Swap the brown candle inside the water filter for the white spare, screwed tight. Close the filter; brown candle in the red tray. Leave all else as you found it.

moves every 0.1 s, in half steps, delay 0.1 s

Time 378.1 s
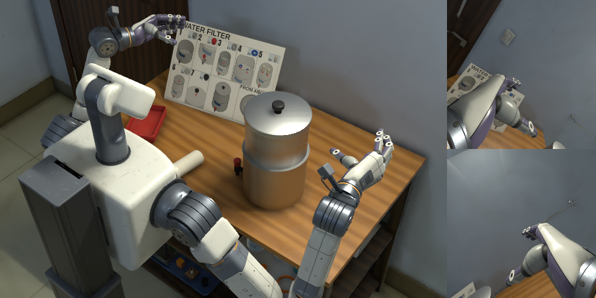C544 R573737499497517599593465509096t515488623i521606624m504606625r487607622l472604602e530817431 L462738627597515482482504402096t515512623i521394624m504394625r487393622l472396602e379809598

hold
B500500495
B500500482
B500500465
B500500449
B500500437
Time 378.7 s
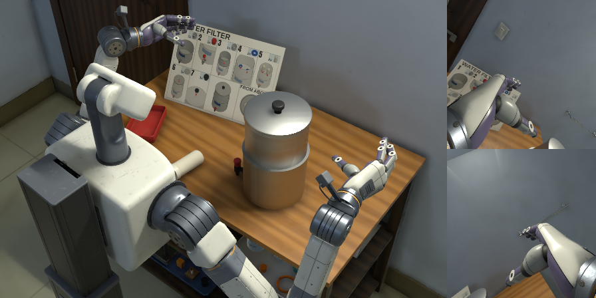C544 R574737489503517599593465503096t515488623i521606624m504606625r487607622l472604602e528817426 L471738624596515476475504403096t515512623i521394624m504394625r487393622l472396602e385809599

B500500432
B500500431
B500500437
B500500448
B500500463
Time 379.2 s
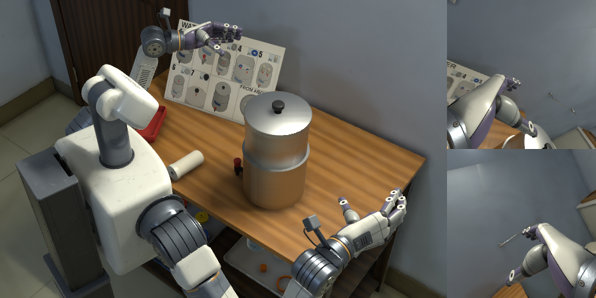C544 R571737453526517595592465481096t515488623i521606624m504606625r487607622l472604602e512817403 L503738609588515454453504412096t515512623i521394624m504394625r487393622l472396602e413809605

B500500481
hold
hold
hold
hold
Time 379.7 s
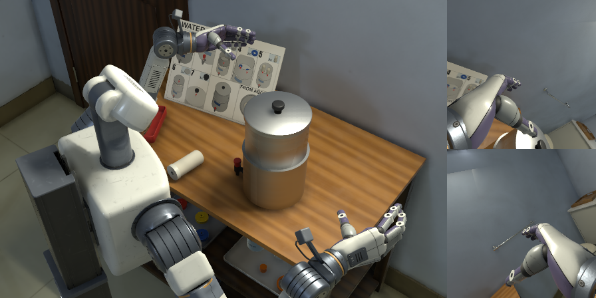C544 R570737446531517594591465477096t515488623i521606624m504606625r487607622l472604602e506817397 L509738605585515450449504414096t515512623i521394624m504394625r487393622l472396602e422809606

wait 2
Lr500504501
Li501500500m501500500r500524499l501512505
Li502500500m502500500r501558481l505543504
Lr502560455l507563481
Li502500500r502539451l505551456
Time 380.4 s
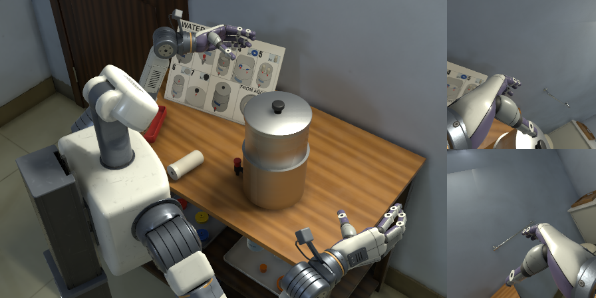C544 R570737446531517594591465477096t515488623i521606624m504606625r487607622l472604602e506817397 L509738605585515450449504414096t515512623i522395624m505394625r487421620l473411608e421809606

Lr502512467l503523457
hold
Ll500499491
Lr500499495l500499496
Rr500497501
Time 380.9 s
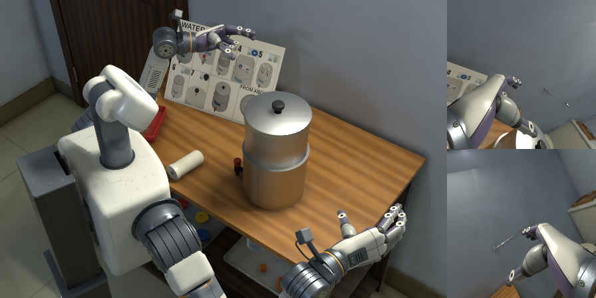C544 R570737446531517594591465477096t515488623i521606624m504606625r487607622l472604602e506817397 L509738605585515450449504414096t515512623i524395624m506394625r490461571l479461562e422809606

Ri501500500m501500500r500476499l501488505
Ri502500500m502500500r501442481l504457504
Rr502439455l507437481
Ri502500500r503461449l506449456
Rr502489464l503477457
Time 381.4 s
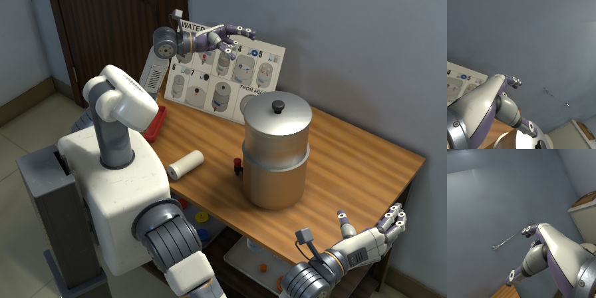C544 R570737446531517594591465477096t515488623i523605624m506606625r488551604l476562606e506817397 L509738605585515450449504414096t515512623i524395624m506394625r490460566l478461560e422809606

Rl500498474
Rr500500495l500501494
R498500506t500508501i500489501m500492500l500501496 Lt500492501i500511501m500508500
R494502527496494502500t500512501i500485501m500488500r500500498 Lt500488501i500515501m500512500
R488504553492488504500t500514501i500487500m500488500 Lt500488501i500513500m500512500
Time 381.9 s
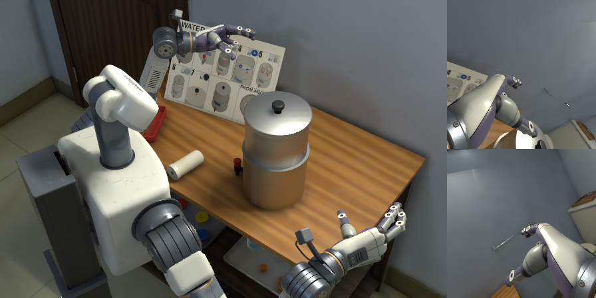C544 R570737446531517594591465477096t515489623i524603625m506605625r490540567l478539562e506817397 L509738605585515450449504414096t515511623i524397625m506395625r490460566l478461560e422809606

R482504580487484505500t500512500i500496500m500488500 Lt500488500i500511500m500512500
R478506596484480506500t500506500i500496500m500495500 Lt500494500i500505500m500510500
R474506608484478506500t500504500m501495500 Lt500494500i500504500m500505500
R474508613483476508500t500506500 Li500501500m501500500
R472506619483476508500t500501500m500499500 Lt500487500i500506500m500504500r500500498l500500499
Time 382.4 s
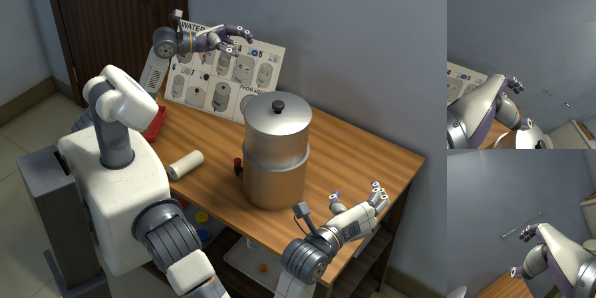C544 R565738464518527595594467492069t515505624i524588625m506590625r490540566l478539559e511810394 L509738605585515450449504414066t515495624i524414625m506413625r490460566l478461560e422809606

R472506619483476508500i500499500m500498500 Lt500498500i500501500m500501500r500500499l501500500
R472508619483476508500 Lm500502500
R472508616482476509500t500499500m500499500e570422519 Lt500504500r500500501
R473508617480476508500e578436546
R472506619481476506500e583454581
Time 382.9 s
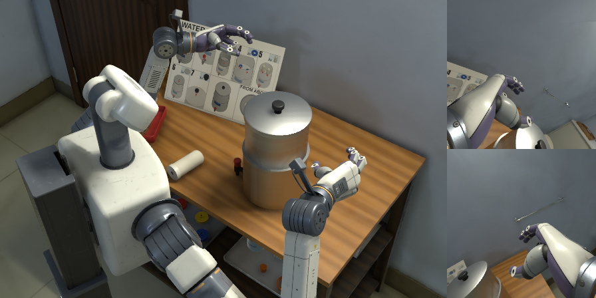C544 R557741492497541591595474515065t515507624i524587625m506587625r490540566l478539559e525793393 L509738605585515450449504414061t515491624i524416625m506415625r490460566l479461560e422809606

R473508622483476508500
R471506623483474508500
R473506622483474508500
R471506621481476506500
R471508621483476508500
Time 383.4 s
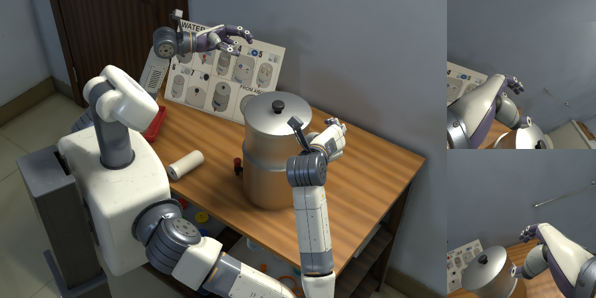C544 R550743520477553581591484537065t515507624i524587625m506587625r490540566l478539559e542785416 L509738605585515450449504414061t515491624i524416625m506415625r490460566l479461560e422809606

R471508621483476508500
R474508616483478508500
R476508607484480506500
R478506592487482505500
R483504571489486505500
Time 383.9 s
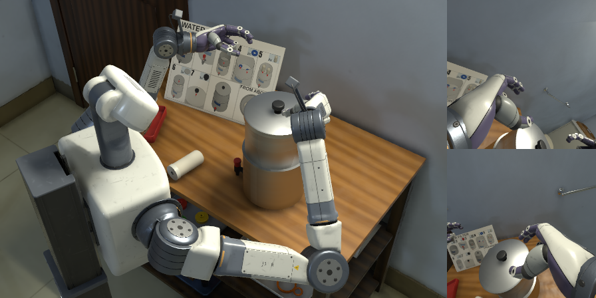C544 R543746547459562567583496555065t515507624i524587625m506587625r490540566l478539559e549778444 L509738605585515450449504414061t515491624i524416625m506415625r490460566l479461560e422809606

R490502539
hold
hold
hold
hold
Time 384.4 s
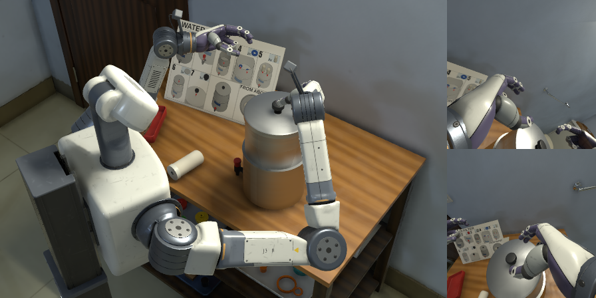C544 R540746556454565561580500561065t515507624i524587625m506587625r490540566l478539559e549776453 L509738605585515450449504414061t515491624i524416625m506415625r490460566l479461560e422809606

hold
R496514509t500505500i500495500m500495500
R489530517
R482542526t500505500i500495500m500495500
R481546528t500504500i500496500m500495500
R481546528t500504500i500498500m500498500
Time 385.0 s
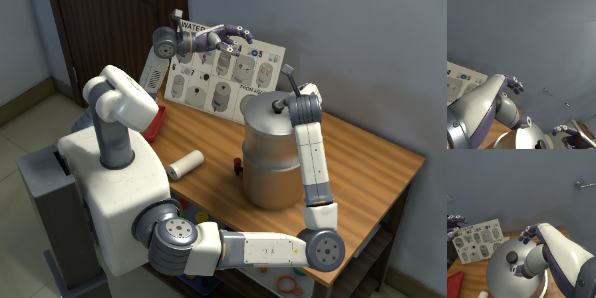C544 R539751558454564561580500560056t515511624i524582625m506582625r490540566l478539559e548779454 L509738605585515450449504414061t515491624i524416625m506415625r490460566l479461560e422809606

R481546528t501516498i499492499m500492498r500500498l501500498
R483540525t500505500i500497500m500497500r499500500l501500500
R486532520t500498500i501500500m500500501r500500501
R491520513t499493501i501503501m500503501
Ri500502500
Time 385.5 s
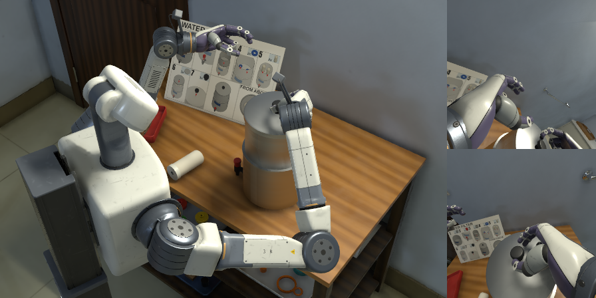C544 R535761564454564561580500560042t515520624i524577625m506577625r490540565l479539559e546784457 L509738605585515450449504414061t515491624i524416625m506415625r490460566l479461560e422809606

R500502500
hold
hold
R500500500
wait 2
R499502502t500513500i500488500m500488500
hold
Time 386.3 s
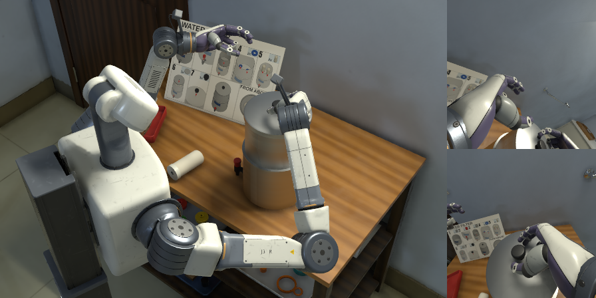C544 R534762565454564561580500560048t515515625i524578625m506578625r490540566l479539559e545785457 L509738605585515450449504414061t515491624i524416625m506415625r490460566l479461560e422809606

R497502501t500513500i500488500m500487500
Rt500503500i500491500m500491500
Rt501508498i499496499m500497498r500500499l500500499
Rt501518494i498493497m500495496r500500497l500500497
Rt502526491i498491496m499493495
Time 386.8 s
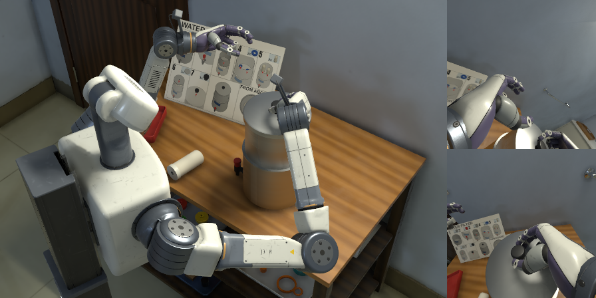C544 R534762565454564561580500560029t515523625i524568626m506567626r490540566l479539559e545785457 L509738605585515450449504414061t515491624i524416625m506415625r490460566l479461560e422809606

Rt502523493r500500497
Rt502522494i499487497m500489497r500500497l501501498
R502496501r500500497l501501498
R500484500i498486497r500500497l501501498
R500466500t502522493r500500497l500500498
R502446497
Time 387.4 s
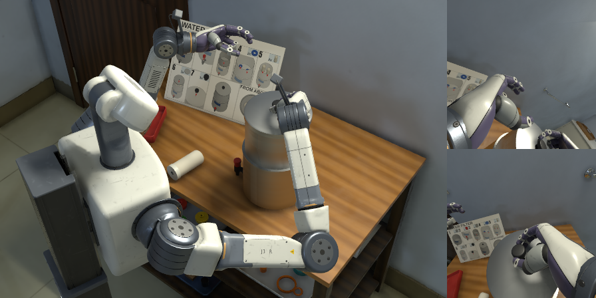C544 R534761565454564561580500560027t515526624i524568625m506567625r490540561l479540555e545785458 L509738605585515450449504414061t515491624i524416625m506415625r490460566l479461560e422809606

R512434489t503523493i498488497r500501497l500500498
R541448468
R570474444 L501500498502502501500
R591496427r499501499l500501499 L507502490509508504500
R596502420 L515502481520516506500
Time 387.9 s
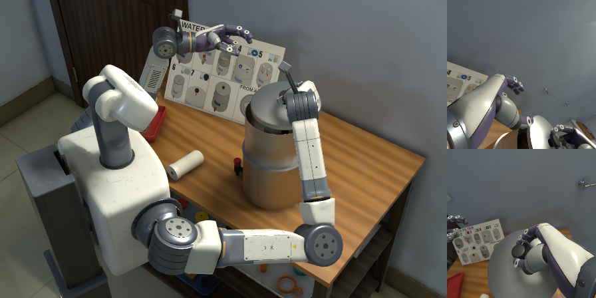C544 R540751560454565561580500560027t514526624i524568626m506567625r491541557l479541552e548778456 L509738605585515450449504414061t515491624i524416625m506415625r490460566l479461560e422809606

R596504423 L521504473532524510500
R595504425t504523493r500502499 L525506466540530513500
R592504425 L527506460545536516500
R593506423 L530508455548540516500
R593516423e497498447 L533508455549540517500
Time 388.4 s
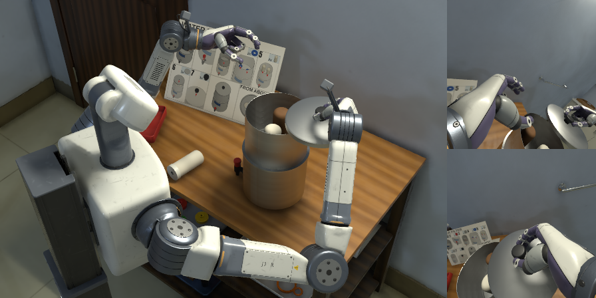C544 R563751542454564561580500560027t514526624i524568626m506567625r490543556l478542551e548780441 L513740598572536441432519429061t515491624i524416625m506415625r490460566l479461560e423802611

R587530429 L534508453549540517500
R567562444 L533506452551540518500
R544592464 L534508450551540518500
R521614483 L534508450550540515500
R506620495 L534510450550540515500
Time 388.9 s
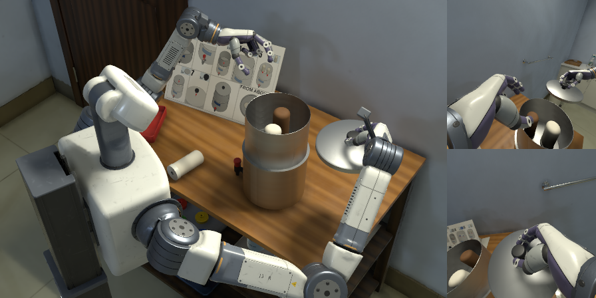C544 R580762528454564561580500560027t514526624i524568626m506567625r490543556l478542551e546784430 L520743587545568442411530466061t515491624i524416625m506415625r490460566l479461560e433788615

R500620500 L532508449549540517500
R500620500 L532508447549540517500
R500620500 L532508447549540517500
R498620499 L533512448550538515500
R498610499 L531512448549538517500
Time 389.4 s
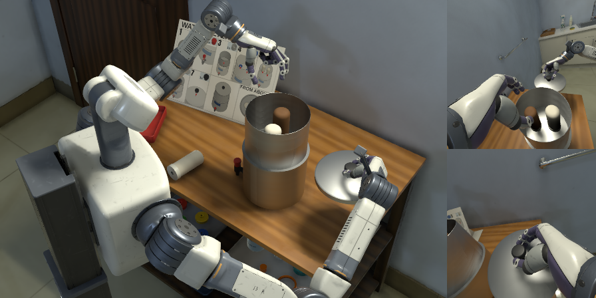C544 R582790527454564561580500560027t514526624i524568626m506567625r490543556l478542551e539798425 L527746576518592465403522508061t515491624i524416625m506415625r490460566l479461560e449773613

R498596499 L529512450546536514500
R501574498 L525508456540532513500
R500556500 L519508465532526510500e535456478
R500530500 L511504481518516505500e513468492
R499512502 L503502492e498476503
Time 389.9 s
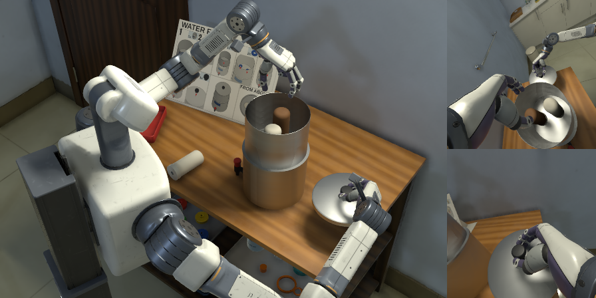C544 R582812527454564561580500560027t514526624i524568626m506567625r490543556l478542551e533806423 L533749566501600497408502539061t515491624i524416625m506415625r490460566l479461560e462761606

Le494490505
L499500502500498500500
hold
hold
hold
